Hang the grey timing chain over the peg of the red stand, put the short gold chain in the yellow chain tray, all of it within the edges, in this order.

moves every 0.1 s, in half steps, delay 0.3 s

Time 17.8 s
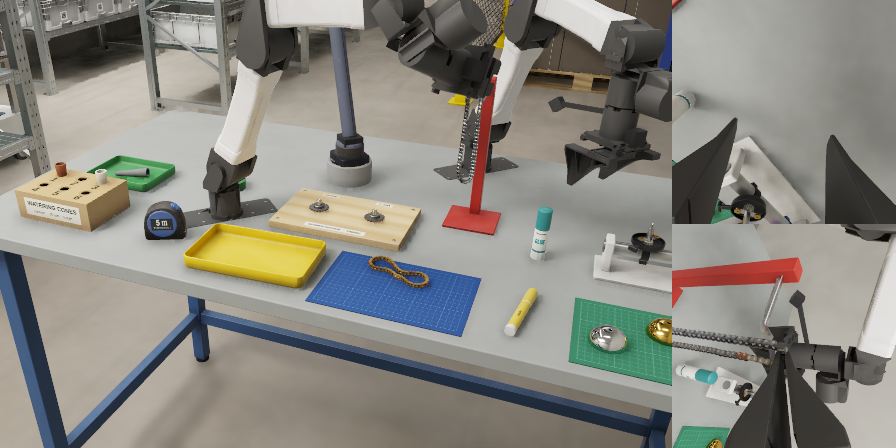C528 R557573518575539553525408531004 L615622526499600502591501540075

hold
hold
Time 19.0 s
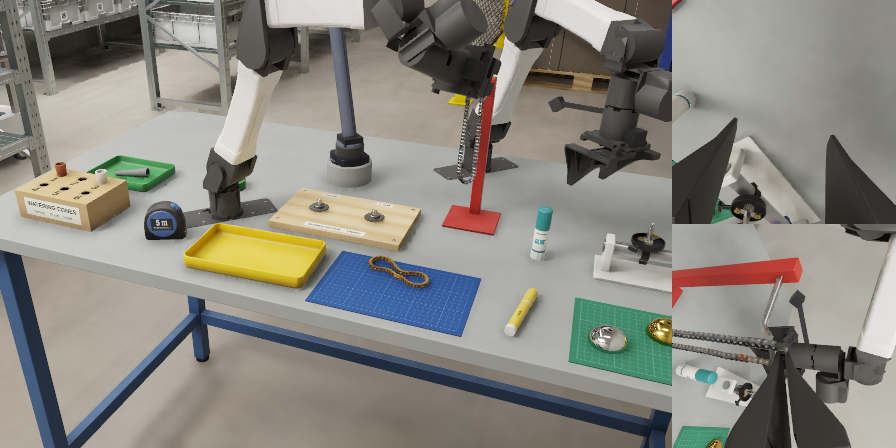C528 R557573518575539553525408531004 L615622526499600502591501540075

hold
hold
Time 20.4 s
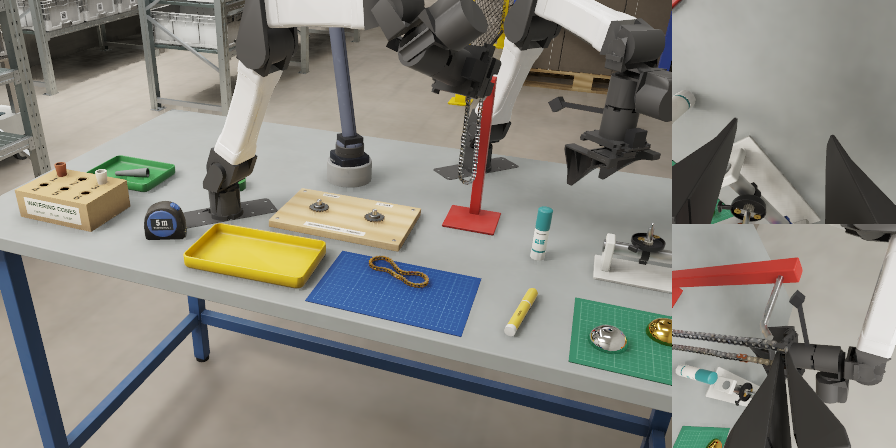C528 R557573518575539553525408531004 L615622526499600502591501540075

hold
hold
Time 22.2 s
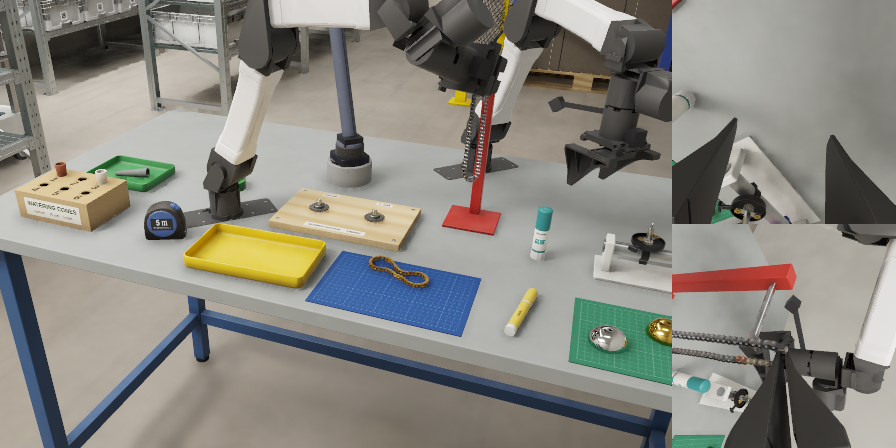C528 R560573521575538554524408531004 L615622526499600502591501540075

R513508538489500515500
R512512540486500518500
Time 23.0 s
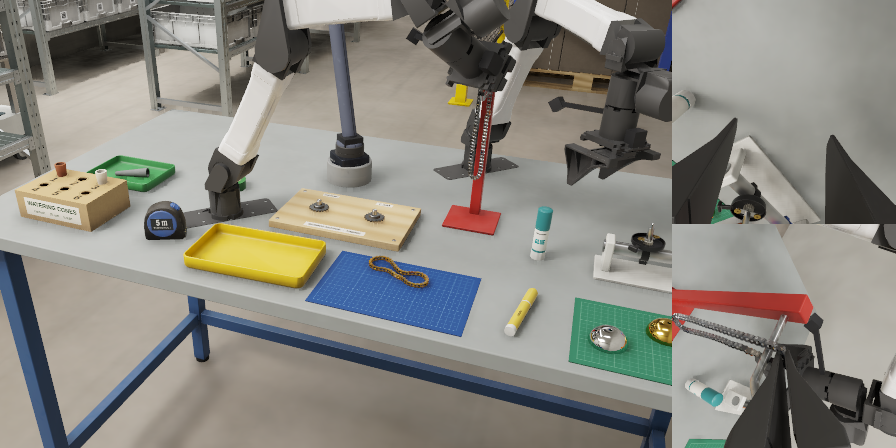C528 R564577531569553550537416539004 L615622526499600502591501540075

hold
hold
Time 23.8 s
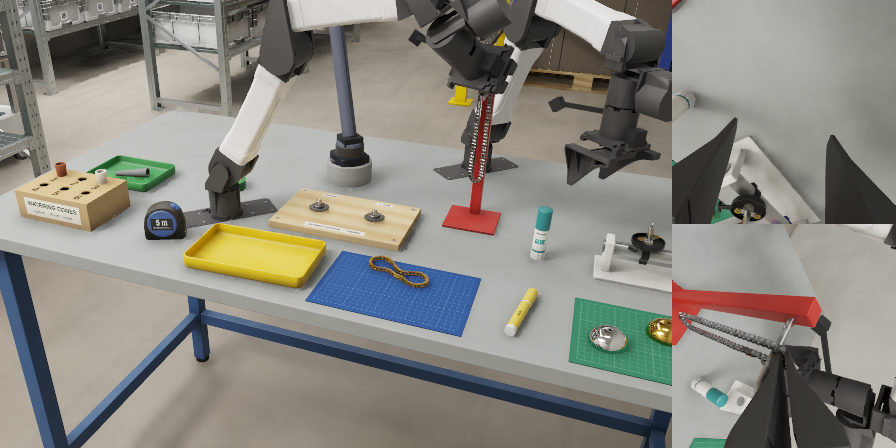C528 R565579531567557549540418541004 L615622526499600502591501540075

hold
hold
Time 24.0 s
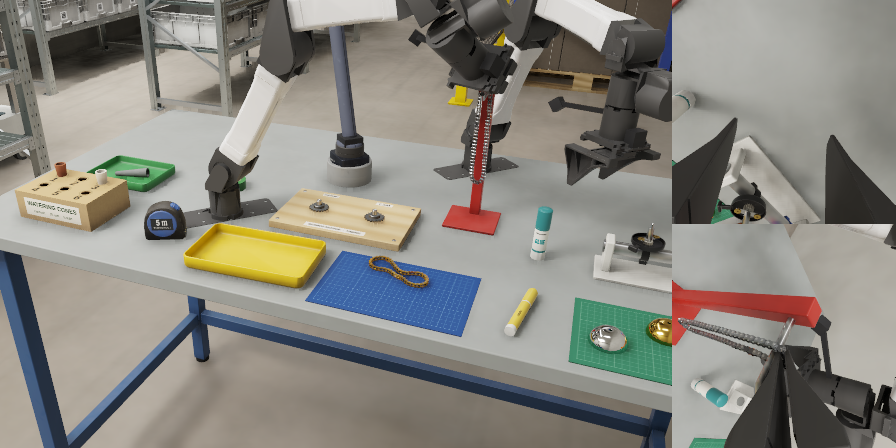C528 R565579531567557549540418541004 L615622526499600502591501540075

hold
hold
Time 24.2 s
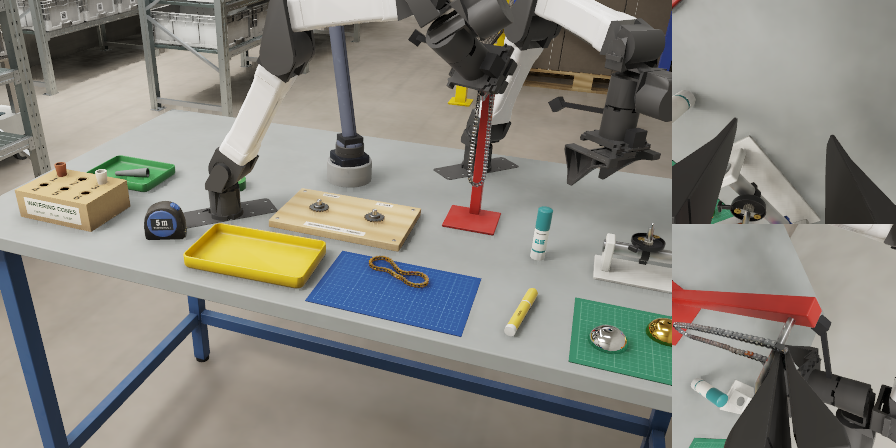C528 R565579531567557549540418541004 L615622526499600502591501540075

hold
hold
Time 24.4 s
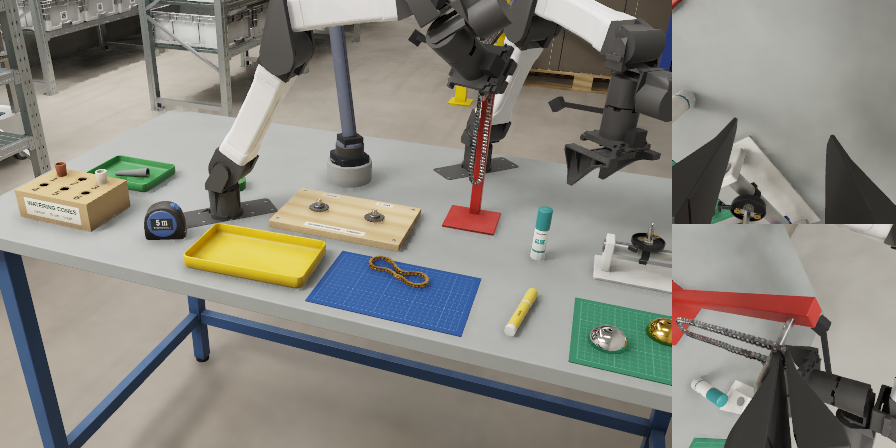C528 R565579531567557549540418541004 L615622526499600502591501540075

hold
hold
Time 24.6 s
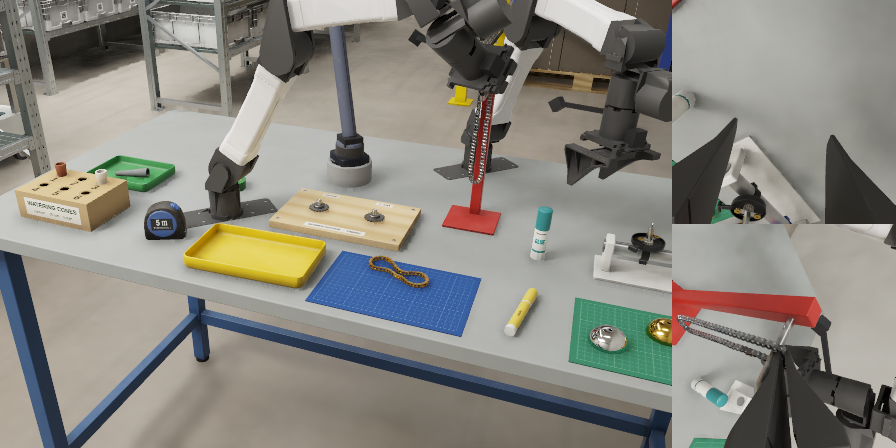C528 R565579531567557549540418541004 L615622526499600502591501540075

hold
hold
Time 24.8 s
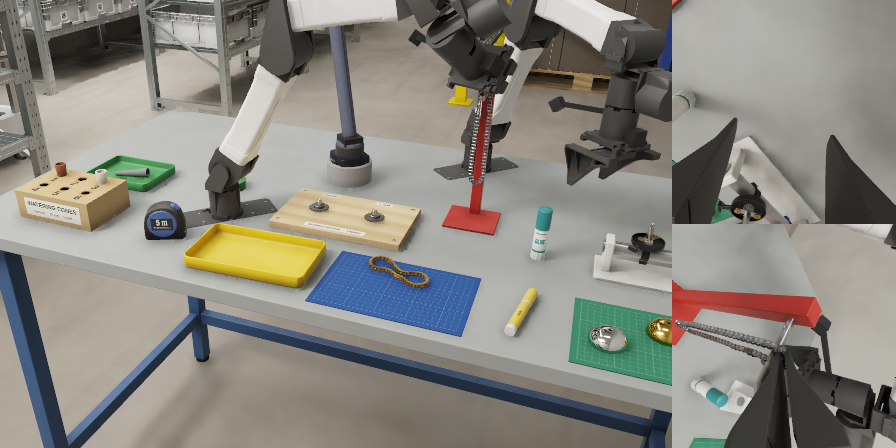C528 R565579531567557549540418541004 L615622526499600502591501540075

hold
hold
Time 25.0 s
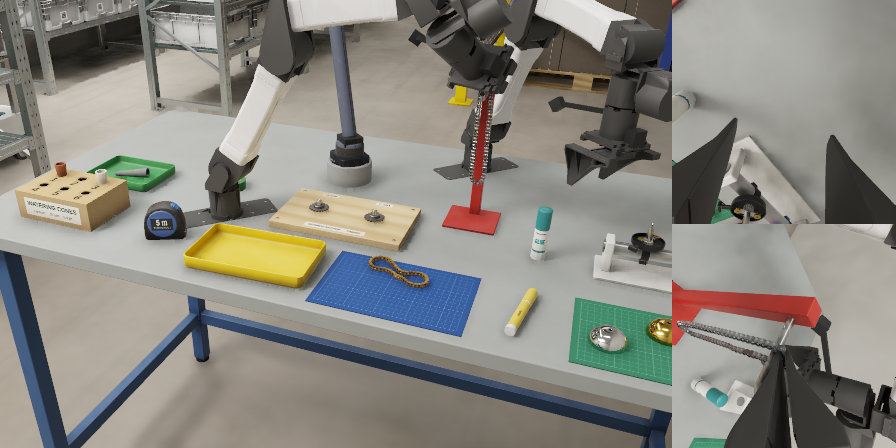C528 R565579531567557549540418541004 L615622526499600502591501540075

hold
hold
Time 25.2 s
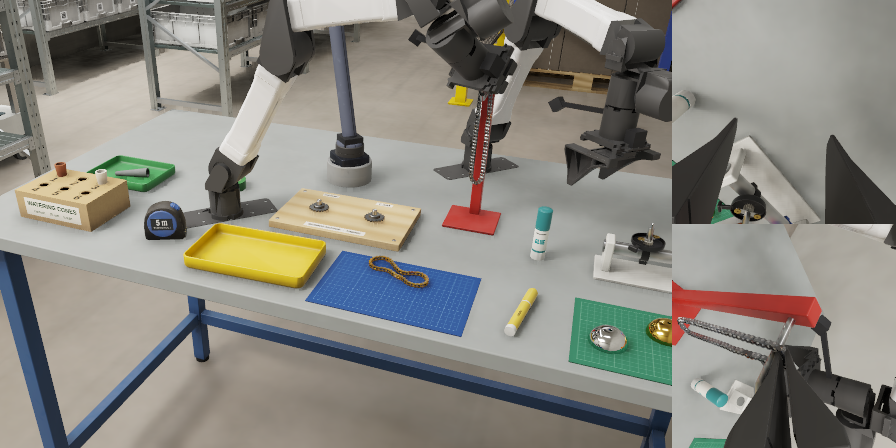C528 R565579531567557549540418541004 L615622526499600502591501540075

hold
hold
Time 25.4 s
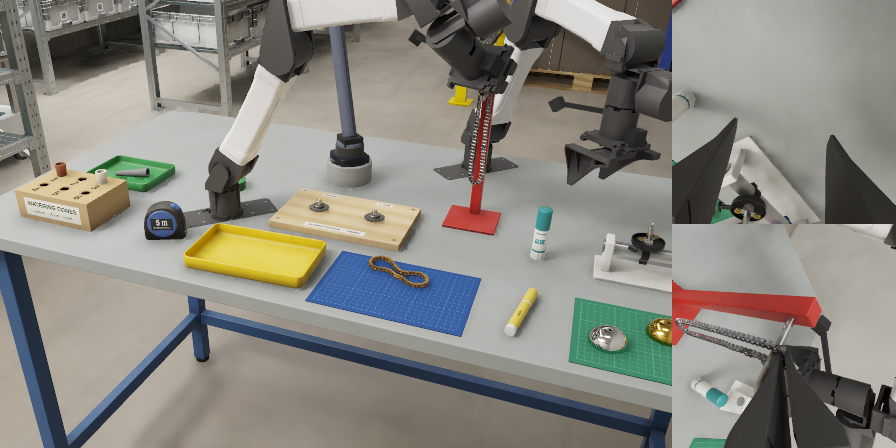C528 R565579531567557549540418541004 L615622526499600502591501540075

hold
hold
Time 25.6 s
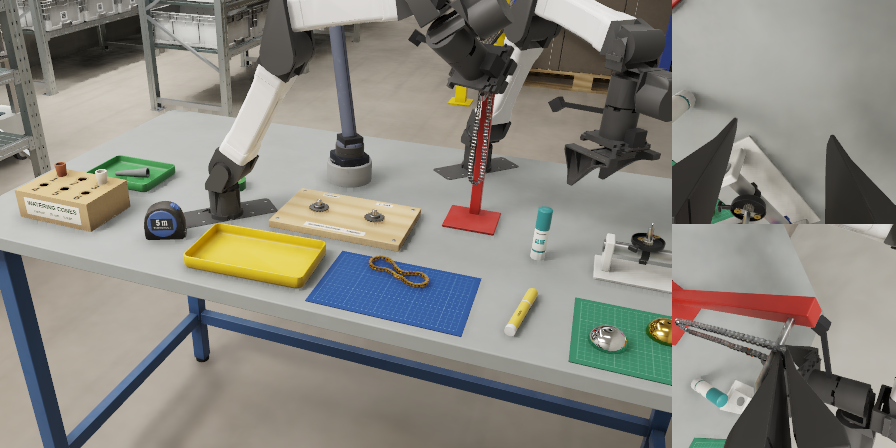C528 R565579531567557549540418541004 L615622526499600502591501540075

hold
hold
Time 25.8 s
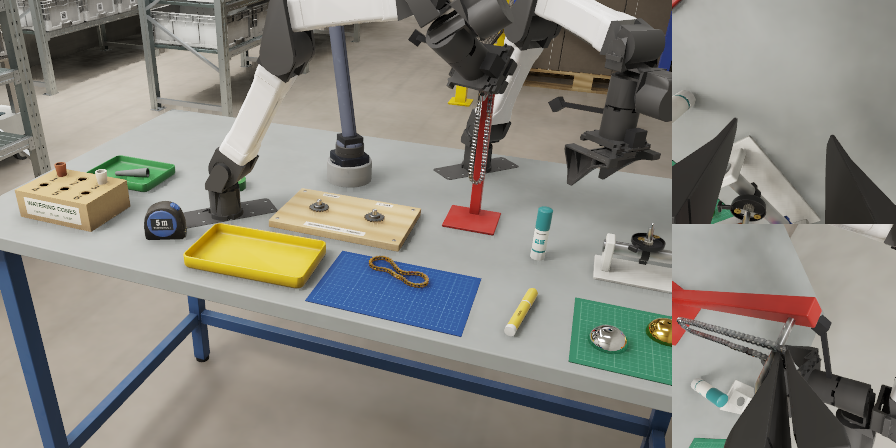C528 R565579531567557549540418541004 L615622526499600502591501540075

hold
hold
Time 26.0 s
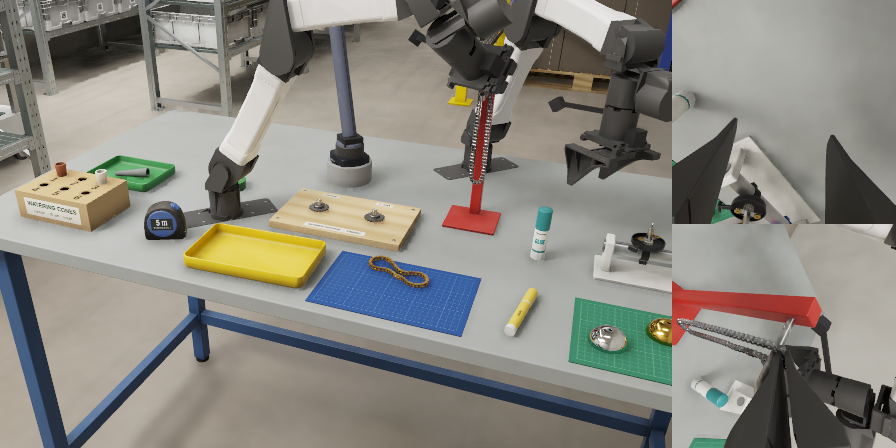C528 R565579531567557549540418541004 L615622526499600502591501540075

R500494502500500498510
hold
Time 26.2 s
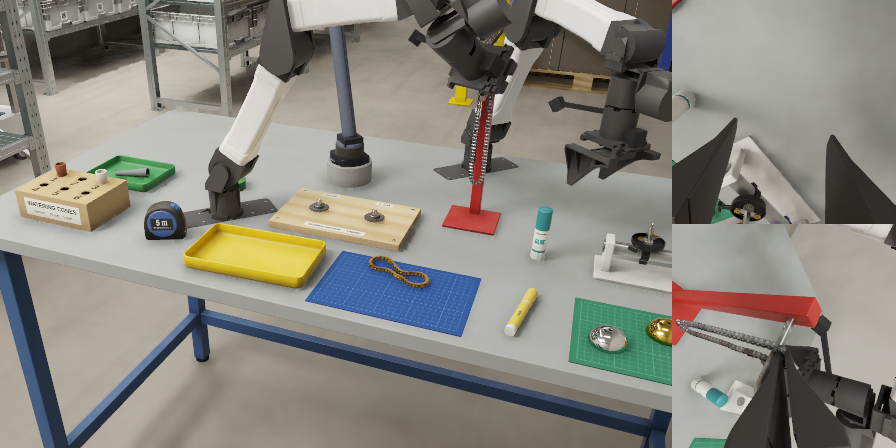C528 R565579531567557549540418541004 L615622526499600502591501540075

hold
hold
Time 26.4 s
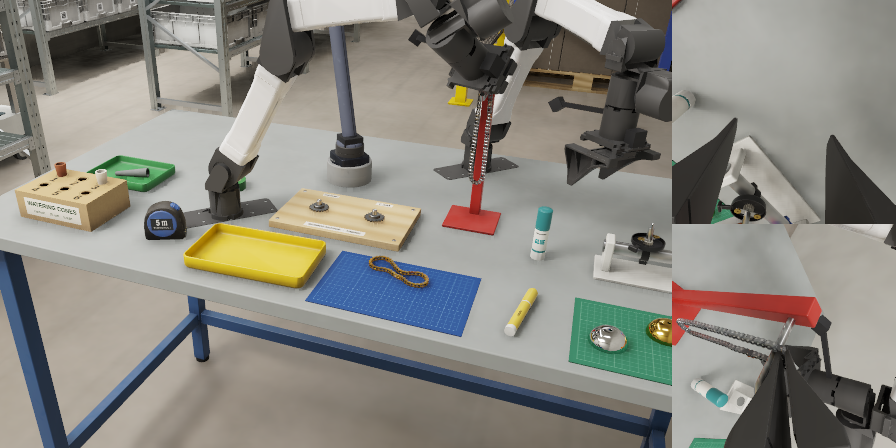C528 R565579531567557549540418541005 L615622526499600502591501540075

R473492482495502503500
R445488462489502507500
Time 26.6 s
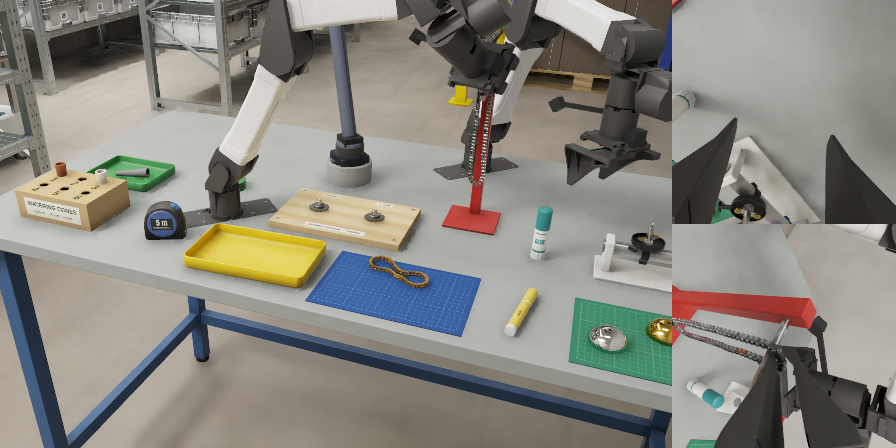C528 R565578532567556549539417541014 L615622526499600502591501540075

R426506440484504512500
R420532425480506517500
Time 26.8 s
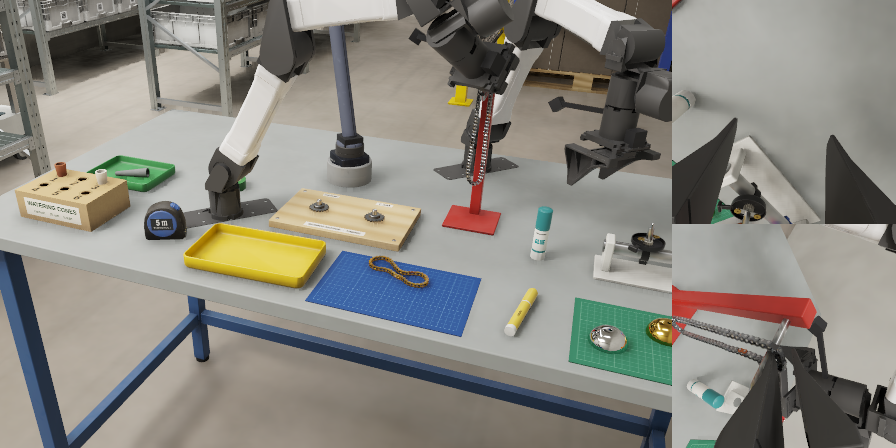C528 R565578531567556549539417541014 L615622526499600502591501540075

R427558419474508521500
R433578420475508523500
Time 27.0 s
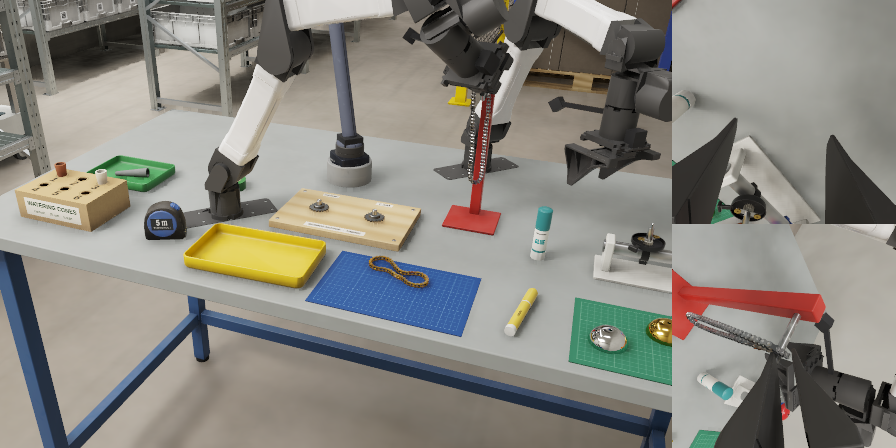C528 R560578528566559547542420543014 L615622526499600501591501540075

R437588421475508525500
R438594423476508527503
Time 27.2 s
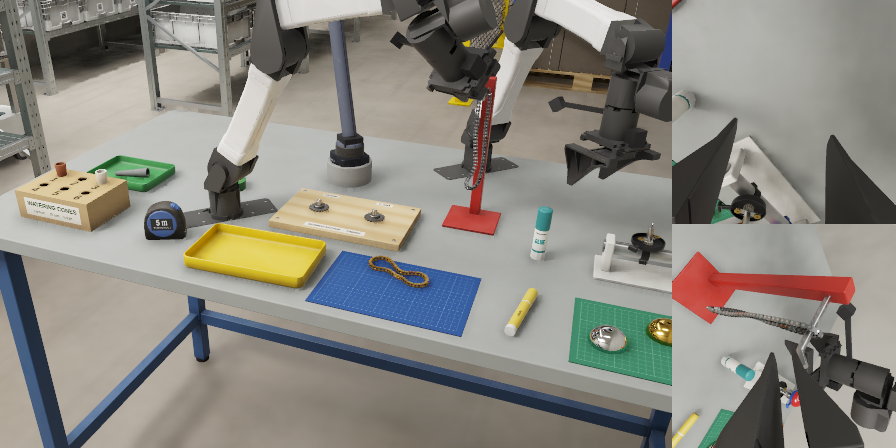C528 R555581523564564543545424546014 L615622526499600502591501540075

R443596427476508529500
R446596433477506530505
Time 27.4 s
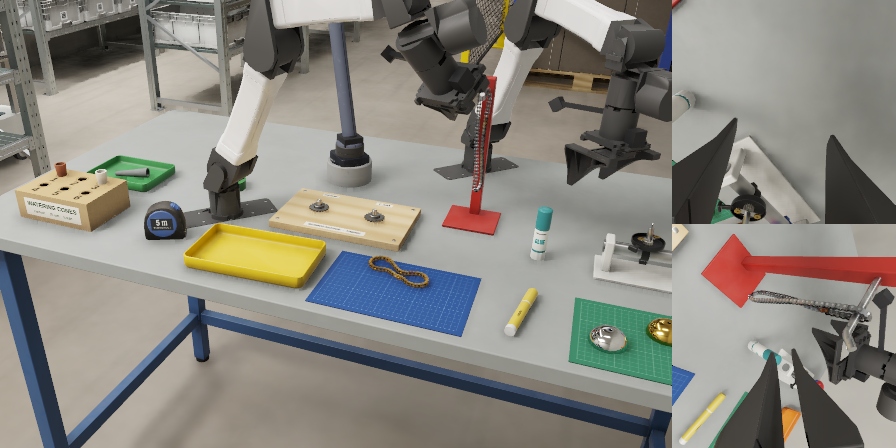C528 R550587515561571536551431551014 L615622526499600502591501540075

R452592440478506536500
R458590445481506540505
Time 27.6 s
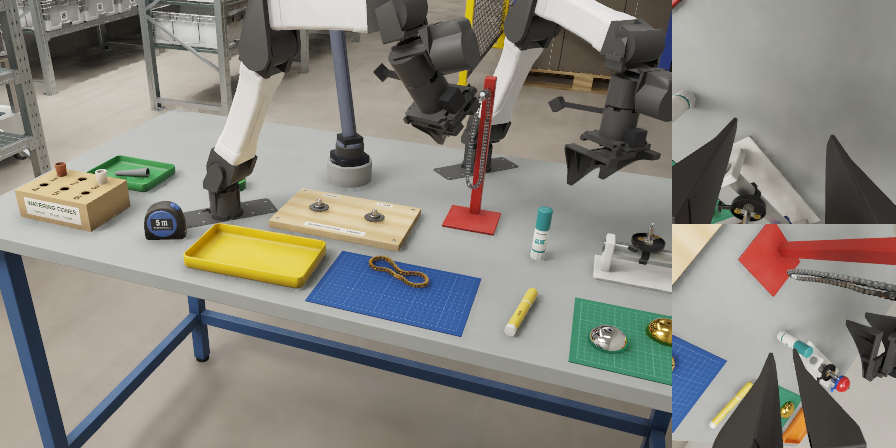C528 R543597507554580528559441555017 L615622526499600501591501540075

R461598450484508543500
R458604453486508545505
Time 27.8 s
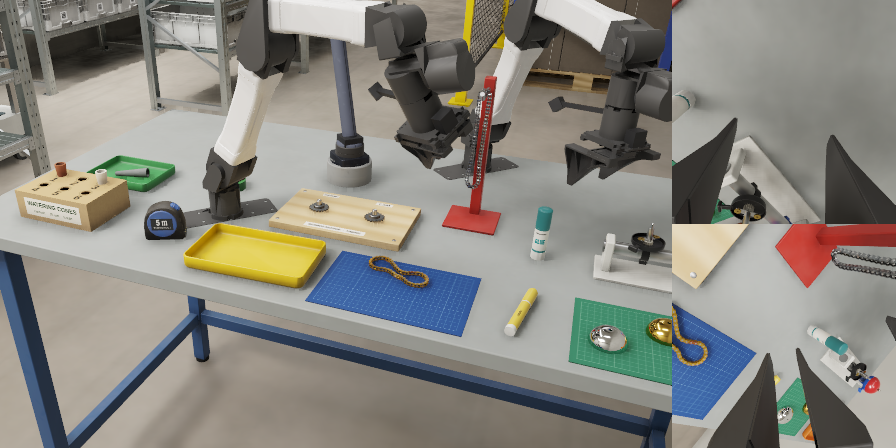C528 R540604503549584522564448557021 L615622526499600502591501540075

R456604455486508545500
R458598457486508545503
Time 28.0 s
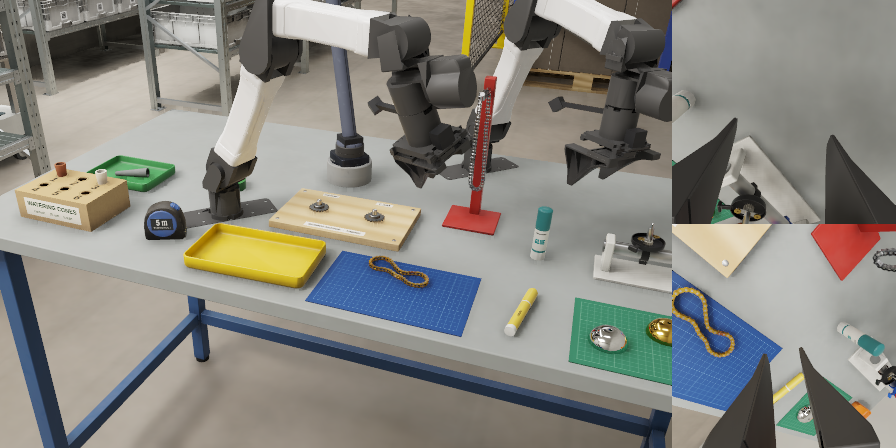C528 R536613497537592514572462559026 L615622526499600502591501540075

R463588460487508540500
R471574464488506534500
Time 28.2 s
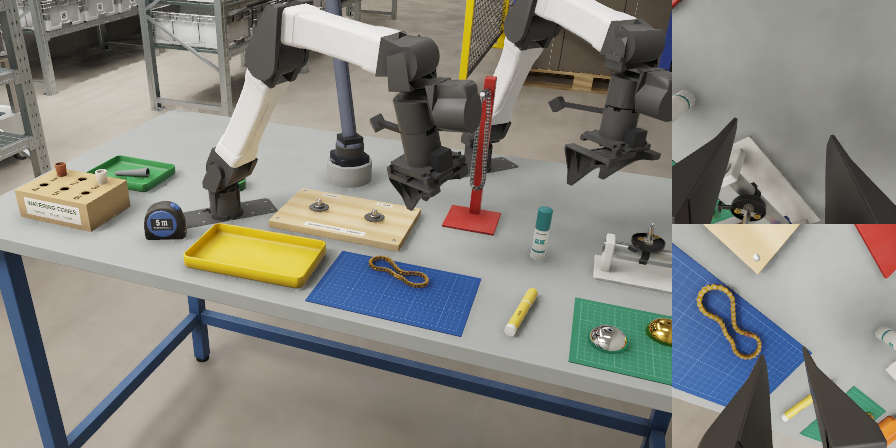C528 R532621493525596509577474558031 L615622526499600502591501540075

R482548478493504522500
hold
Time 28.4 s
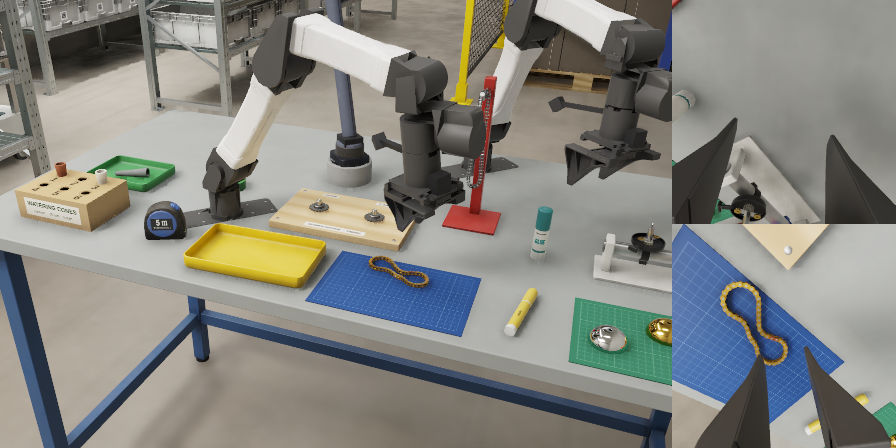C528 R530628490516599506580484558034 L615622526499600501591501540075

R499508494
hold
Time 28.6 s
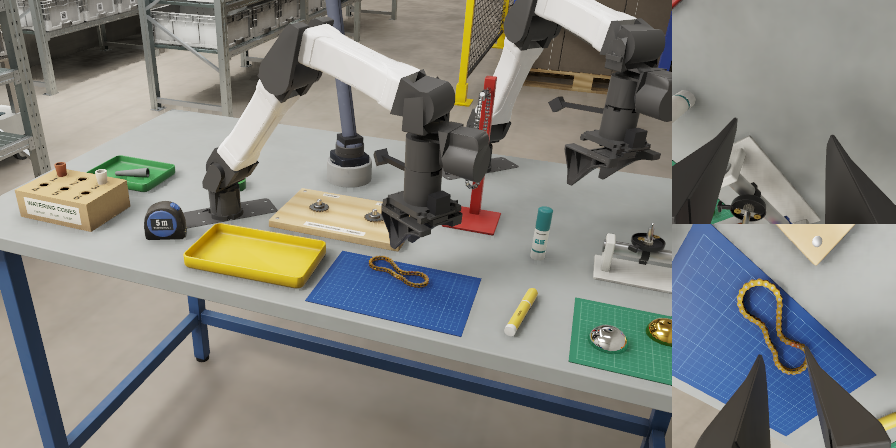C528 R527636487503600501582497556034 L615622526499600502591501540075

hold
hold
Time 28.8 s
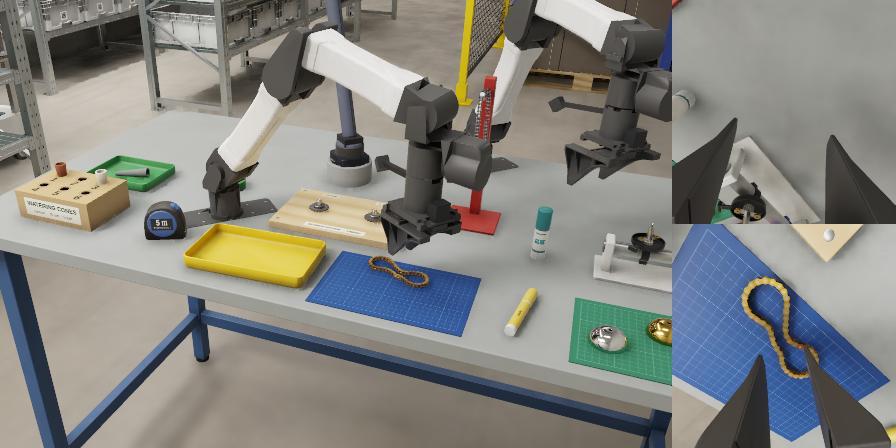C528 R526637486501600501583499556034 L615622526499600502591501540075

hold
hold
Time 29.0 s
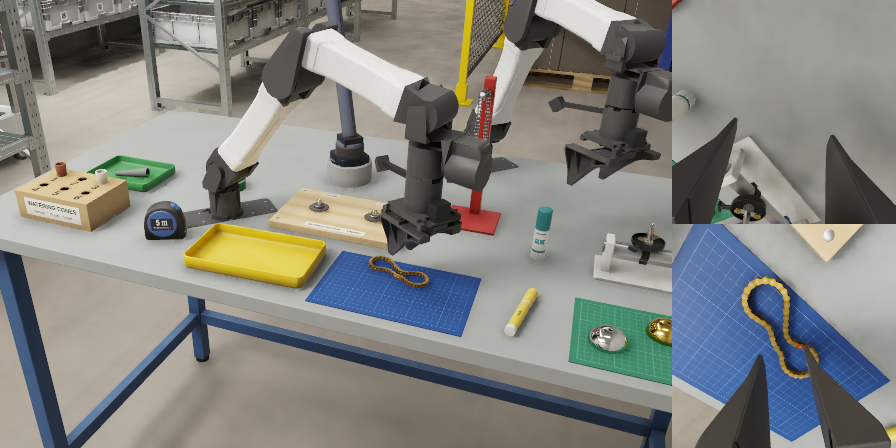C528 R526637486501600501583499556034 L615622526499600502591501540075

hold
hold
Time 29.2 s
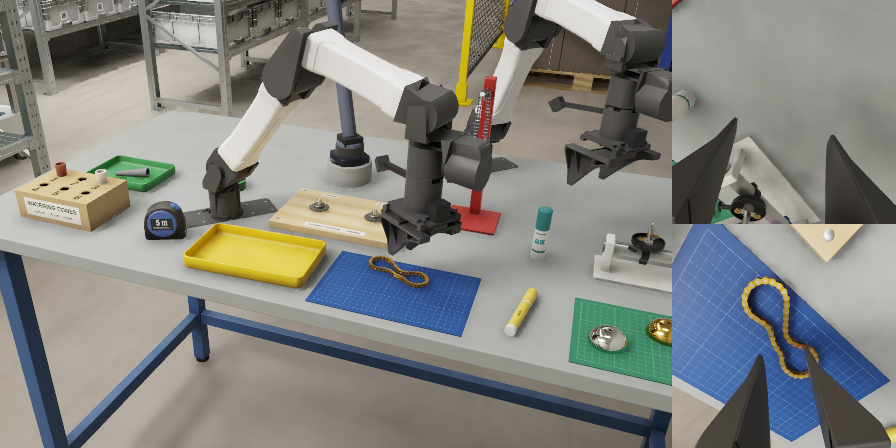C528 R526637486501600501583499556034 L615622526499600502591501540075

hold
hold
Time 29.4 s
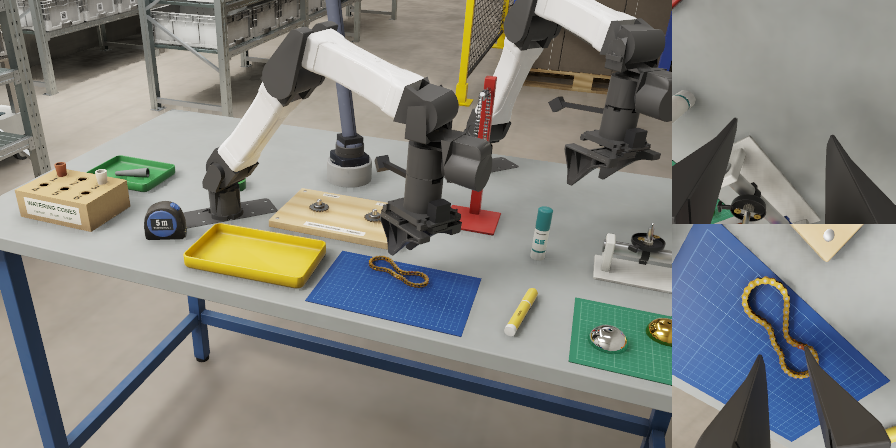C528 R526637486501600501583499556034 L615622526499600502591501540075

R497520495499498502500
R494538493499494502500
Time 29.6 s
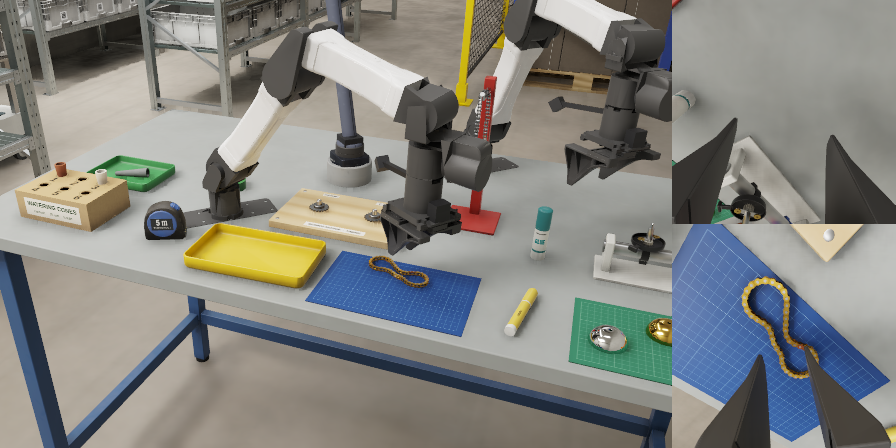C528 R526637486501600501583499556034 L615622526499600502591501540075

R490548494
R491546498500496502500
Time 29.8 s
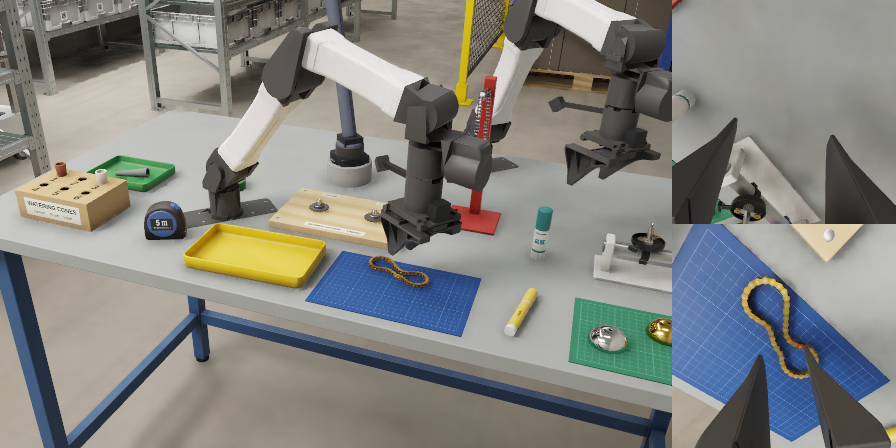C528 R526637486501600500583499556034 L615622526499600502591501540075

R493542498
R496538499
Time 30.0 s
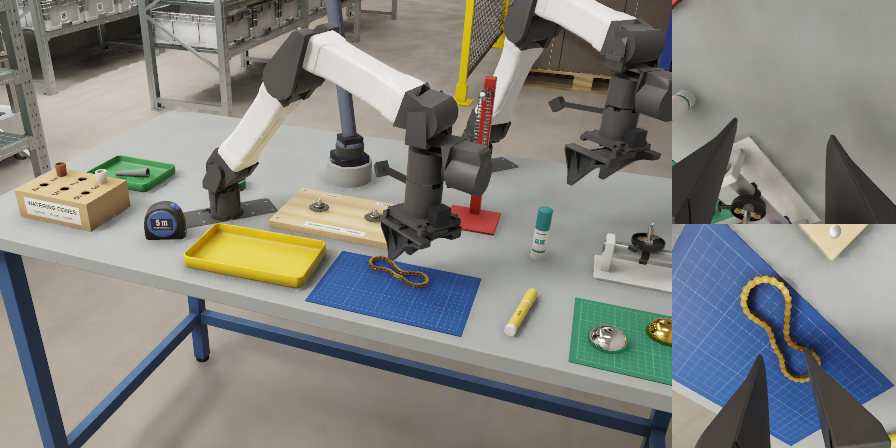C528 R526640485500600500582500558034 L615622526499600502591501540075

R496528499
hold
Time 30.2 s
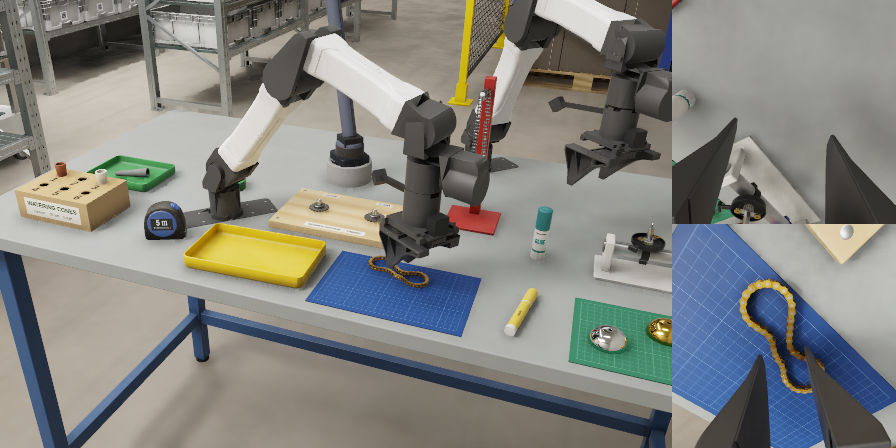C528 R525644485500600500581500558034 L615622526499600502591501540075

hold
R498506499500500500466
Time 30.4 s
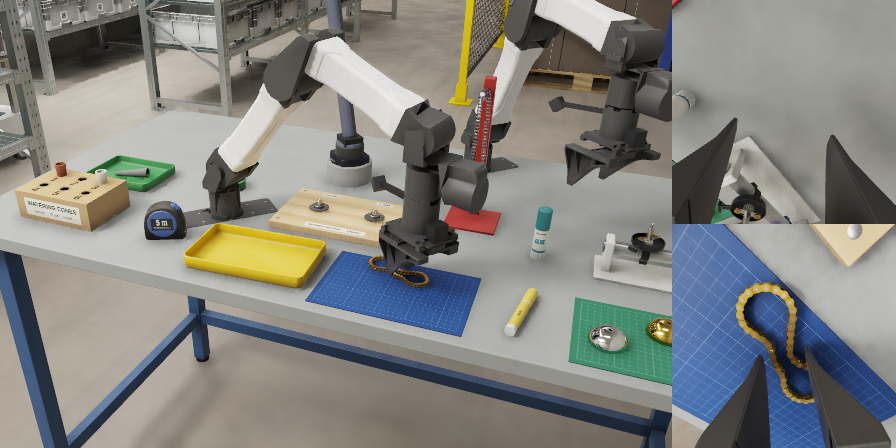C528 R525647485500600500581500558034 L615622526499600502591501540075

hold
hold
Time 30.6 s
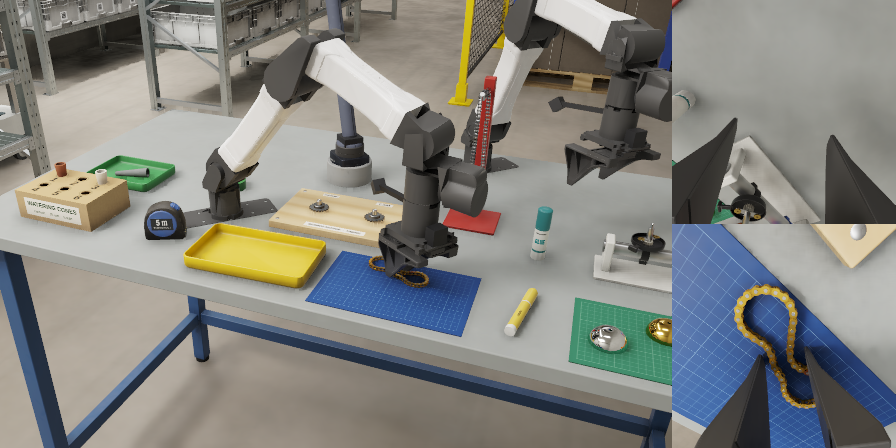C528 R525647485500600500581500558034 L615622526499600501591501540075

hold
hold
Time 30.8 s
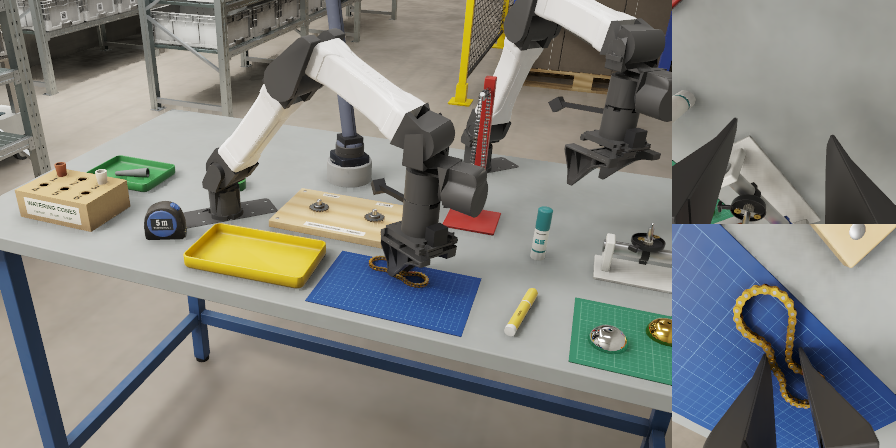C528 R526647485501600500581499558014 L615622526499600502591501540075

hold
R485474498496500499500
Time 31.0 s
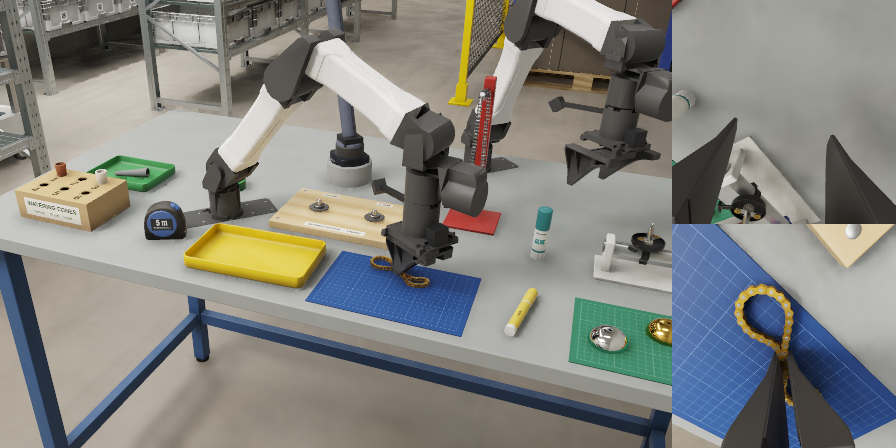C528 R526647485502600500581498558007 L615622526499600502591501540075

R479438497493500496500
R473398500489500488500
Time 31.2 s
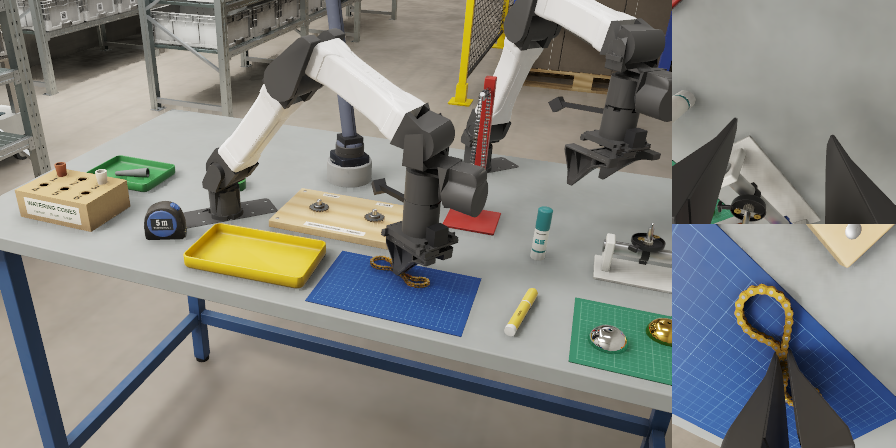C528 R526647485502600500581498558007 L615622526499600502591501540075

R468374506486500485500
R449372510486500485500
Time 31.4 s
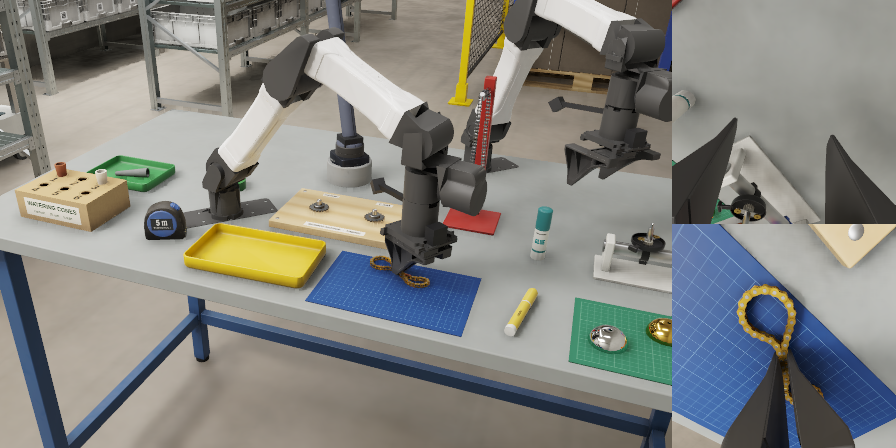C528 R525646485502600500581499558007 L615622526499600502591501540075

R427384514488500486500
R398414519495500495500
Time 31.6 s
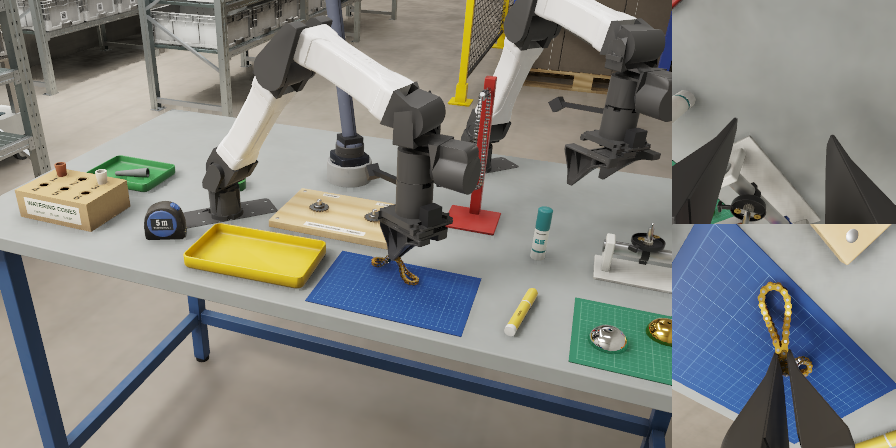C528 R523637485505600496581498558007 L615622526499600502591501540075

R377446526501500504500
R364472531504498507500
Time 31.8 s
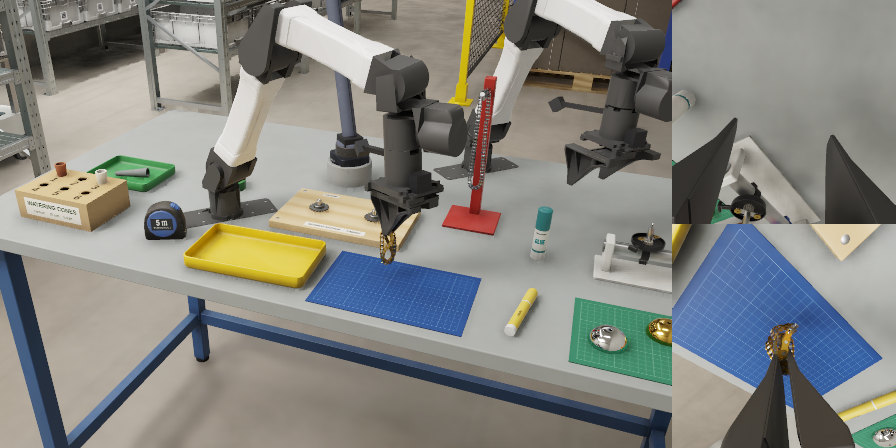C528 R519626486511599492581496558007 L615622526499600502591501540075

R360488534506498509500
R362498534504500507500
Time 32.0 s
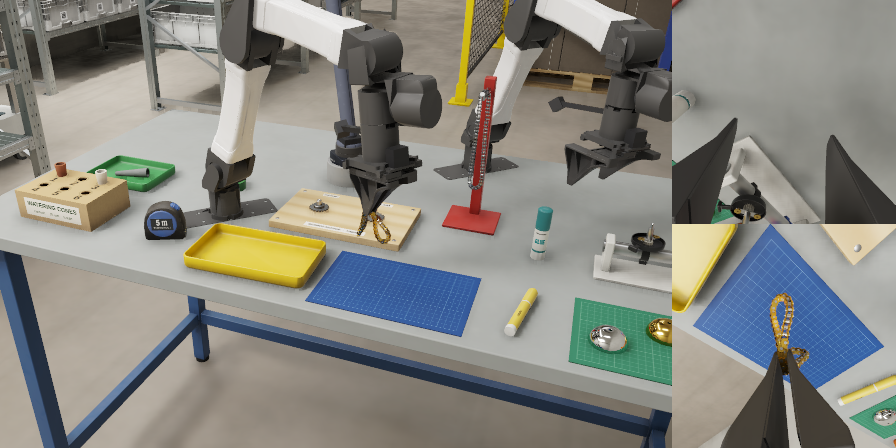C528 R510619487512599490581496558007 L615622526499600501591501540075

R370510534506500507500
R386534532508500508500
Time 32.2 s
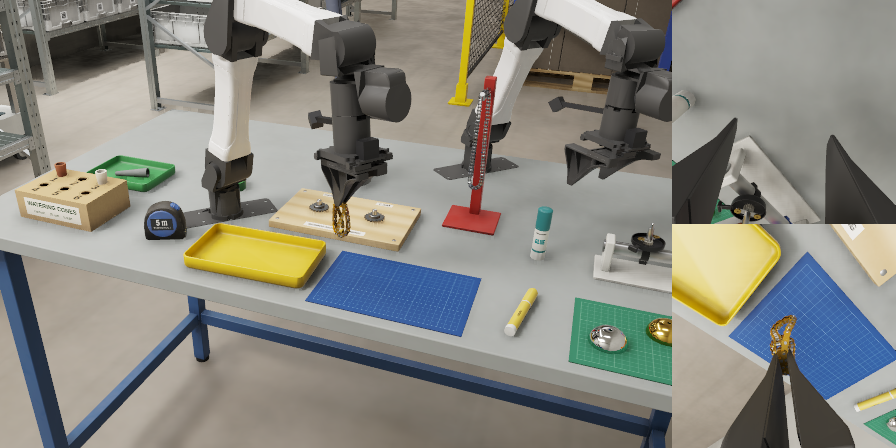C528 R501617488509599491581498558007 L615622526499600502591501540075

R408562527510500508500
R435586522510500508500
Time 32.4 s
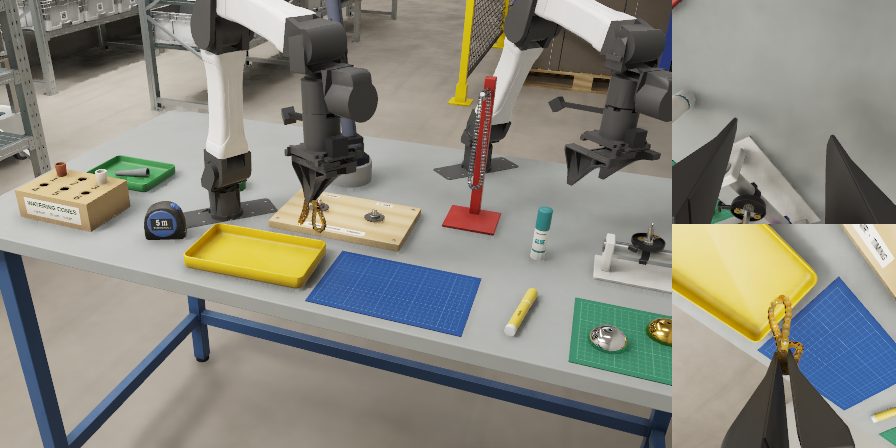C528 R489617491507599492581499559007 L615622526499600502591501540075

R451598518510500506500
R455596517
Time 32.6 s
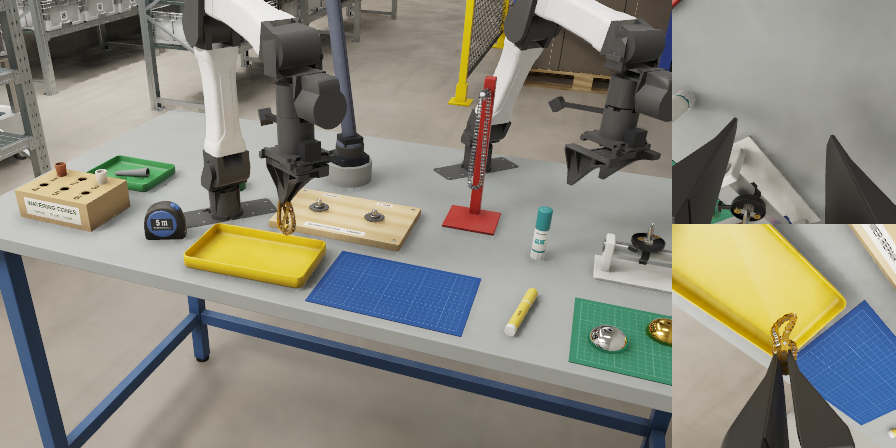C528 R476620494503600495581500558007 L615622526499600501591501540075

R449590517
R447576517
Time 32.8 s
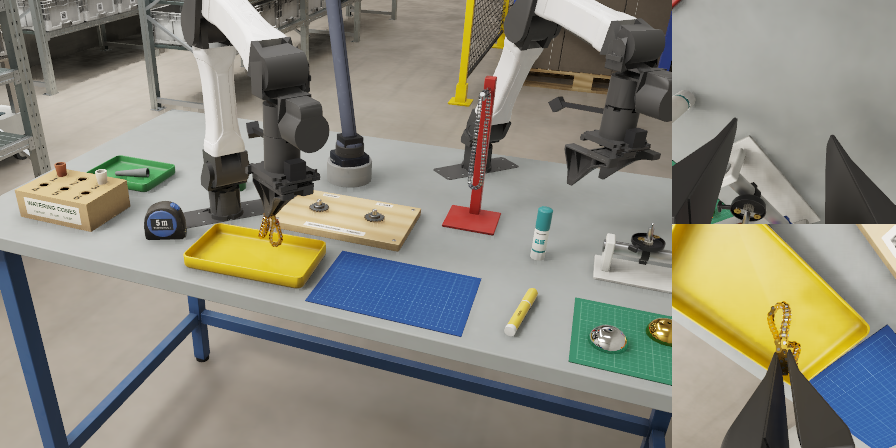C528 R471628496501600498581501558007 L615622526499600501591501540075

R454556515
R472534511
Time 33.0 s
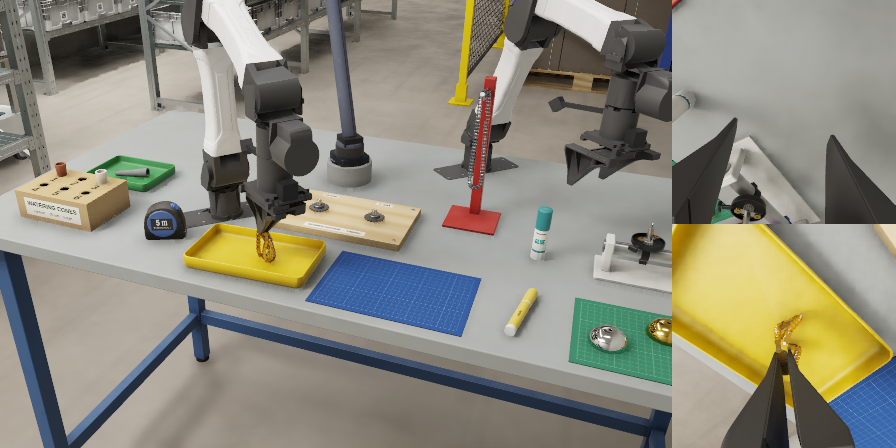C528 R468634496500600499581500558007 L615622526499600502591501540075

hold
hold
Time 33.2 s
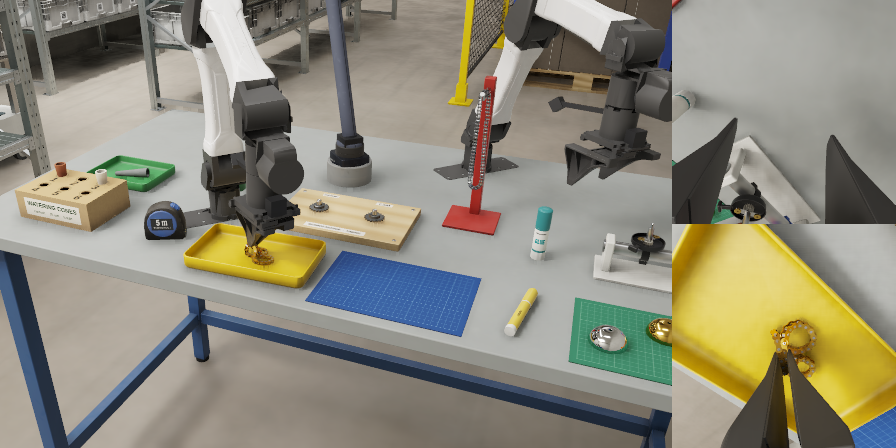C528 R462643498500600500581500558007 L615622526499600502591501540075

hold
hold
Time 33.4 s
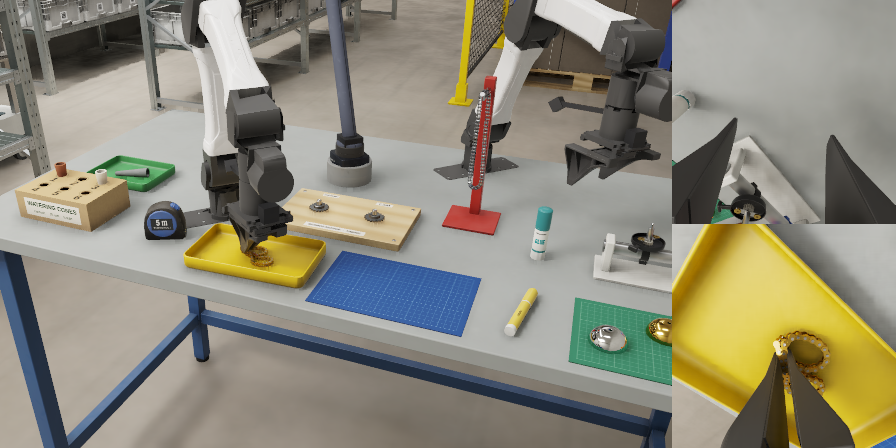C528 R460645499499600500582501558007 L615622526499600501591501540075

R499502502500500500518
hold
